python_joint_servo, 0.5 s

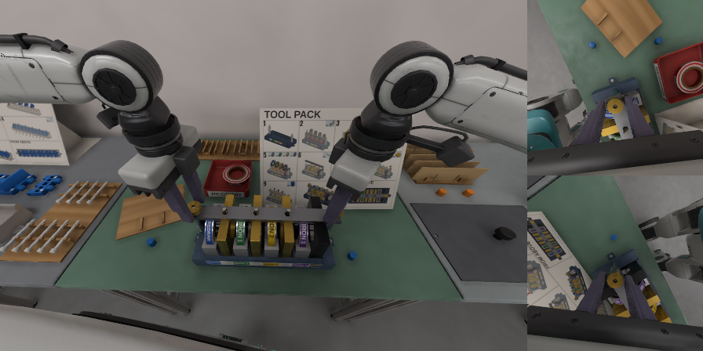R joints 93 32 -78 113 98 -102 -157, 381 -103 156, 0 0 -100, -86 51 0, 40. L joints 122 54 -108 128 110 -85 158, 338 202 156, 0 0 -100, 100 -6 0, 40. Torso joints 359. Base. Head 10 46. Camera 149 14 479, 69 12 -72, 17 -99 0
right.servo_j([1.620, 0.566, -1.354, 1.981, 1.708, -1.774, -2.742])
right.gripper.move(0.040)
left.servo_j([2.125, 0.935, -1.887, 2.239, 1.914, -1.485, 2.750])
left.gripper.move(0.040)
torso.move(0.359)
base.move(0.000, 0.000, 0.000)
head.move(0.170, 0.801)

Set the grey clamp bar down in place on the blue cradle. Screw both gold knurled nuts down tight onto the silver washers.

right.gripper.move(0.000)
left.gripper.move(0.000)
head.move(0.169, 0.800)
